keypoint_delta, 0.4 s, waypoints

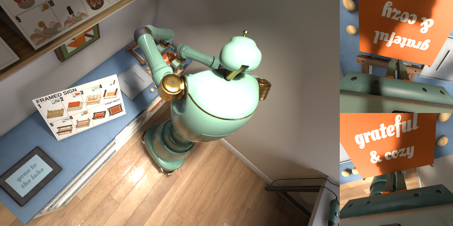R 322 1133 801, -1 100 1, 68 0 74, 6. L 215 1131 902, 1 100 0, -68 0 -74, 6. Base. Camera 1986, 23 90 37, 97 -24 0

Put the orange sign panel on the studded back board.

R498499501495499499502499505 L502499497499501495506501501 B500500500
